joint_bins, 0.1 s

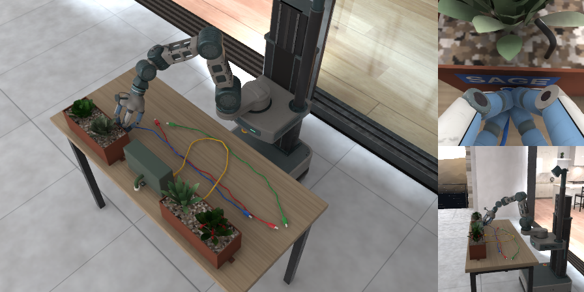R joints 6 39 8 112 -33 29 111, 645 -213 63, 62 4 -78, -51 -73 -45, 0, tips 0 -7 159, 11 0 160, 0 10 159, -16 0 161. Torso joints 362. Camera 1175 914 1415, -43 -45 -78, -72 70 -1

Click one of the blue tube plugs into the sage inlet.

128 129 127 130 128 128 127 0 128 128 128 128 128 128 128 128 128 128 128 128 128
